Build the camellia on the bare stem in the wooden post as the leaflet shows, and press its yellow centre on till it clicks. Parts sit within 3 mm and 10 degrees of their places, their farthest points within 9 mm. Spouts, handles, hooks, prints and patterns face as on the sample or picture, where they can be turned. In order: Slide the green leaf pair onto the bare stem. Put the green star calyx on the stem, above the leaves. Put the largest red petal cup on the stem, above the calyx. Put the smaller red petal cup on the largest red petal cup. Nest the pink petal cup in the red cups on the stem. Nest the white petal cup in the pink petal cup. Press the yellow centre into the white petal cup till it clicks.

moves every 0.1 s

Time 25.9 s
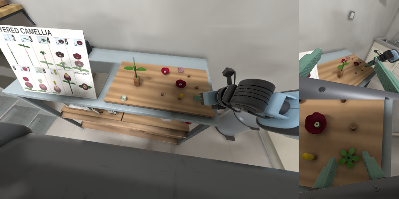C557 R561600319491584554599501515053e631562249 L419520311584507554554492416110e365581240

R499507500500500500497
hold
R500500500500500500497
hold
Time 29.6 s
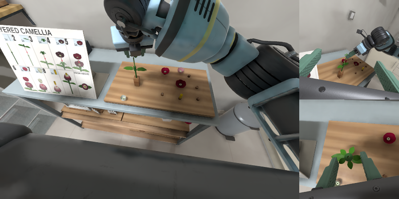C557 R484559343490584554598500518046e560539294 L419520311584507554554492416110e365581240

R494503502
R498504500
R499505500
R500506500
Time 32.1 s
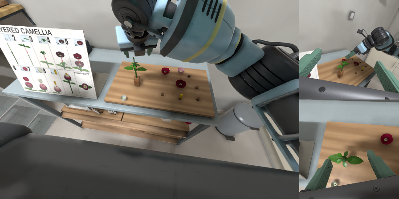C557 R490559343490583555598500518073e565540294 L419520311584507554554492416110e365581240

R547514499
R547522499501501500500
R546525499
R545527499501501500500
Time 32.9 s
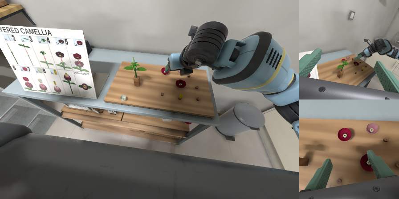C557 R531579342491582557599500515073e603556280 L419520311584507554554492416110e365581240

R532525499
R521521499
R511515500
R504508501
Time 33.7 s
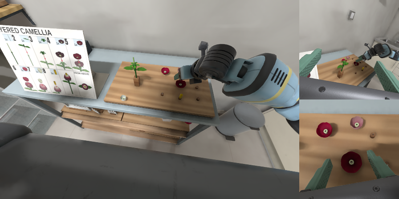C557 R541589342492581557599500514073e611561273 L419520311584507554554492416110e365581240

R499514500500500500496
R500519500
R500521499500500500497
R500518500
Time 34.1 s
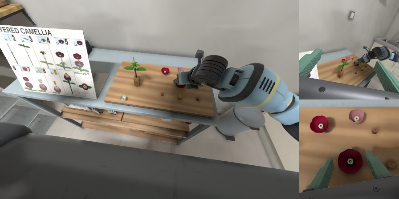C557 R541598342492582557599500514066e611564272 L419520311584507554554492416110e365581240

R500513500500500500497e501503498
R500506500
R500502500500500500497
hold
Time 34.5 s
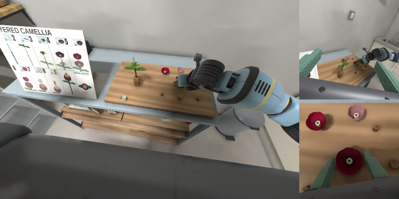C557 R541600342492582557599500514060e611565271 L419520311584507554554492416110e365581240

R500500500500500500497
hold
R500499500500500500497
hold
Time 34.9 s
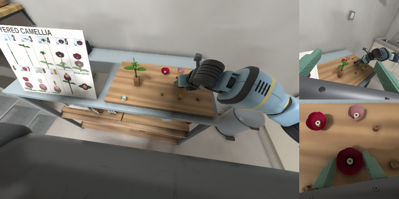C557 R541600342492582557599500514055e611565271 L419520311584507554554492416110e365581240

hold
hold
R500498500
R500492500
R498483500
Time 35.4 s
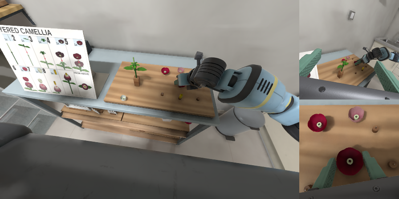C557 R541598342492582557599500514055e611565271 L419520311584507554554492416110e365581240

R493475500500498500500
R485470500500496500500
R474467502500495500500
R466467502500493500500
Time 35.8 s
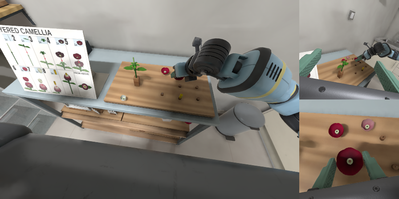C557 R532584342488581557598500521055e607559277 L419520311584507554554492416110e365581240

R462467502500491500500
R462467502500490500500e475479520
R462468501500490500500
R462469501500491500500
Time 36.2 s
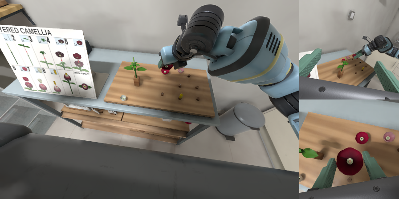C557 R515570343480582554594500535055e596551285 L419520311584507554554492416110e365581240

R461471502500491500500
R462474502500492500500
R464479501500494500500
R469485501
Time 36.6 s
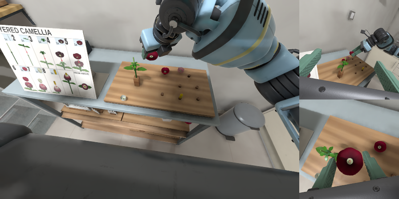C557 R499559343475582552590500544055e582543291 L419520311584507554554492416110e365581240

R478492501500499501500
R486497501
hold
hold
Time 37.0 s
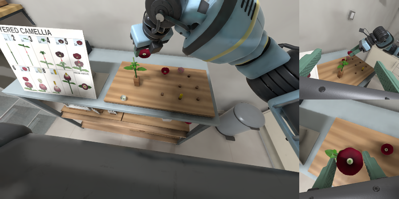C557 R494558344474582551589501545055e576542293 L419520311584507554554492416110e365581240

hold
hold
R494501501
R487502501
R480501502
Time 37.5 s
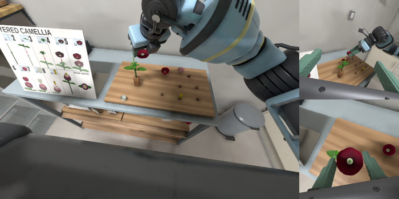C557 R491558344474582551589501545055e573542293 L419520311584507554554492416110e365581240

R477500503
R480501503
R485503502
R492504501
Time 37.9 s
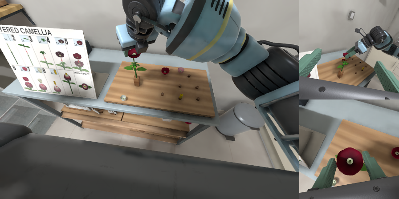C557 R483559345474582551589501545055e566540294 L419520311584507554554492416110e365581240

R498504500
R501505500
R500506500
R500509500
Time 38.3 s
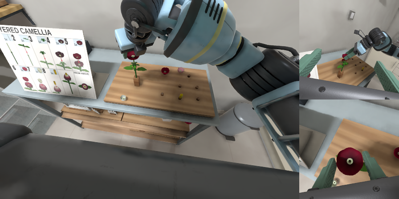C557 R482561345474582551589501545055e565542294 L419520311584507554554492416110e365581240

R500511500
R500514500
R500516499
R500514500
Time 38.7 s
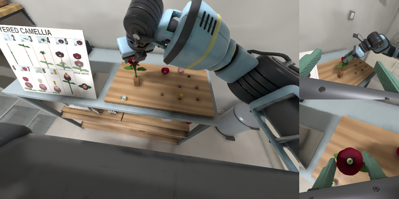C557 R482567345474582551589501545055e566545294 L419520311584507554554492416110e365581240

R500509500
hold
R500502500
hold
hold
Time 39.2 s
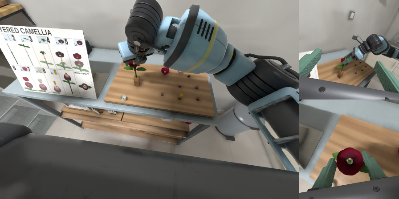C557 R482569345473581552589501545055e566547294 L419520311584507554554492416110e365581240

R500501500500500499510
R500499500
R500493500
R501485500
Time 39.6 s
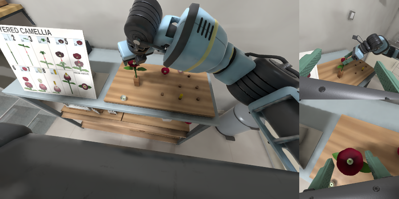C557 R482568345474582552589500545065e566546294 L419520311584507554554492416110e365581240

R503477502
R507472505
R521483511500503500500
R535497518501505501500
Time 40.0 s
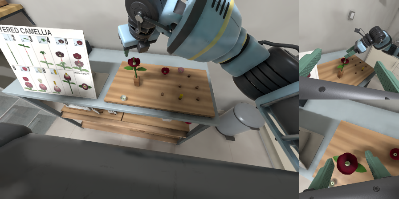C557 R487559348475581552590500543065e568541294 L419520311584507554554492416110e365581240

R540513521501506501500
R539523521501507500500
R536528519501507500500
R535530518502507501500
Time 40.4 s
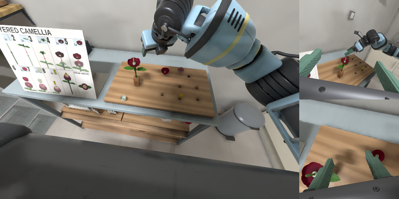C557 R504567357480581556594500534065e579546292 L419520311584507554554492416110e365581240

R534531518502507501500
R533531518501506500500
R528529515501505500500
R523527512501503500500
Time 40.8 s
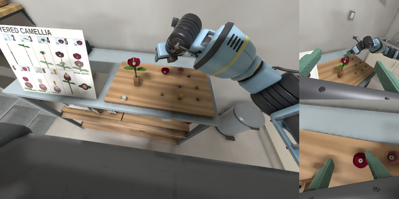C557 R518581364484579559597500525065e587554288 L419520311584507554554492416110e365581240

R514522507500502500500
R507514504
R502507501
hold
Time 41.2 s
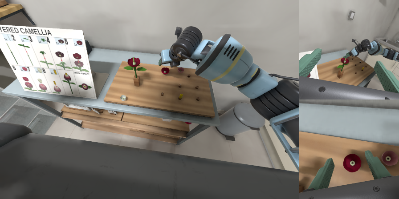C557 R522588366486579559597500523065e589557287 L419520311584507554554492416110e365581240

hold
R500500500
R500501500500500500497
R500507500500500500496
R500514500
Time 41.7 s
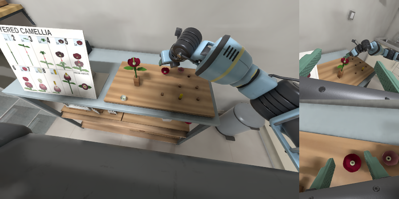C557 R522589366485579559597500524061e589558286 L419520311584507554554492416110e365581240

R501519500500500500497
R501521500
R500518500500500500497
R500513500
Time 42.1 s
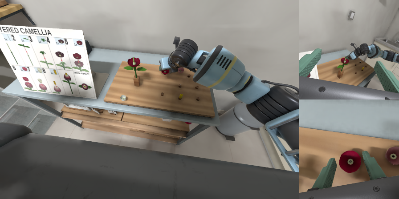C557 R522597366486579559597500523055e589562285 L419520311584507554554492416110e365581240

R500506500500500500497
R500502500
R500501500500500500497
hold
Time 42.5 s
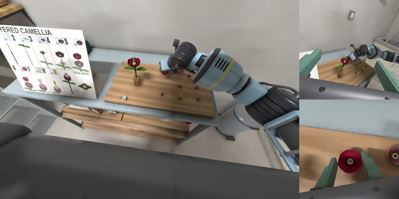C557 R522599367486579559597500523049e589563285 L419520311584507554554492416110e365581240

R500500500500500500497
hold
R500496500
R500490500500500500496
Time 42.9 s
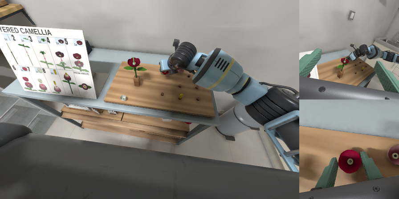C557 R522598366486579559597500523047e589563285 L419520311584507554554492416110e365581240

R498481499500498500509e502487503
R495472498500495500500
R490468495500490500497
R485471492500486500509
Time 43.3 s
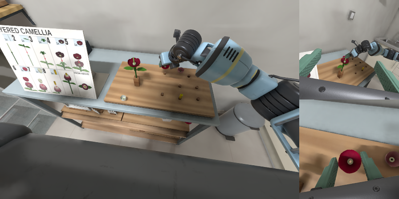C557 R520588365481579558595500532047e590557286 L419520311584507554554492416110e365581240

R482473491500483500500
R482474490500482500500
R483475490500483500500
R483477490500483501500
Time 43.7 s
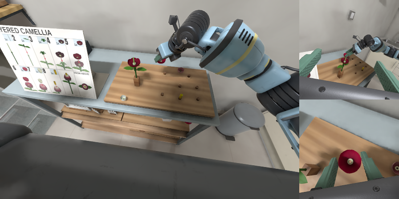C557 R512576361467579551584500555048e590552288 L419520311584507554554492416110e365581240

R483478491500483501500
R483478491500483500500
R481478489500482500500
R480477488500482500500
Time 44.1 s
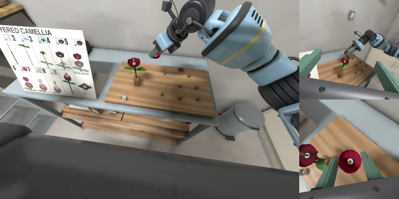C557 R504566356454579541566500575048e587547289 L419520311584507554554492416110e365581240

R478478487500484500500
R476478486500486500500
R478484487500490500500
R483492490
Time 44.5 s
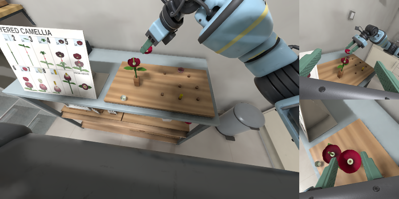C557 R494557351446579530549500587048e581543292 L419520311584507554554492416110e365581240

R489497494500499500500
hold
hold
hold
hold
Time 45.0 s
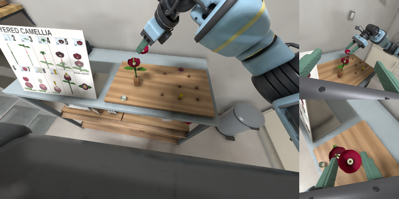C557 R491556349446579530548500588048e579542292 L419520311584507554554492416110e365581240

R495501498
R489502495
R483501492
R481501492
